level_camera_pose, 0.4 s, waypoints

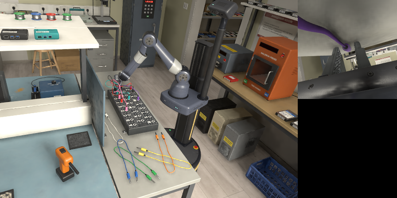R -152 908 1762, -26 57 78, -95 -2 -31, 30. Base. Camera 924, 6 52 85, 99 -12 0
R462727690474557578405498469030 B500500500

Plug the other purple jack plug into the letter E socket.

R462727690474558577405499469000
